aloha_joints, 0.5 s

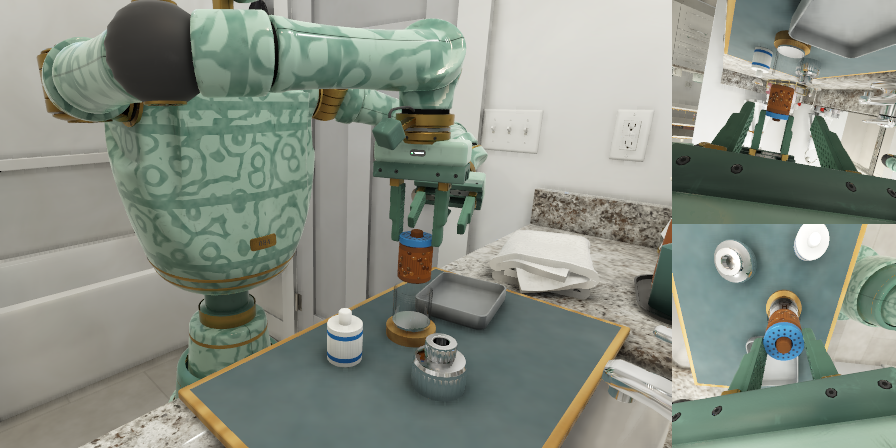R joints 100 9 -91 80 -122 110 105, 490 1 160, 0 0 -100, -94 -34 0, 41. L joints 63 64 -74 119 119 -27 142, 452 114 146, 31 -87 -38, 94 34 -1, 65. Torso joints 364. Base. Camera 781 -445 323, -67 68 -28, 71 70 1
[1.093, 1.113, -1.288, 2.075, 2.082, -0.478, 2.477, 0.59, 1.738, 0.157, -1.585, 1.391, -2.123, 1.921, 1.832, 0.38, 0.364, 0.000, 0.000, 0.000]

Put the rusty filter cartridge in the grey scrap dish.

[1.241, 0.851, -1.446, 1.974, 1.662, -0.381, 2.884, 0.59, 1.738, 0.157, -1.585, 1.391, -2.123, 1.921, 1.833, 0.29, 0.364, 0.000, 0.000, 0.000]
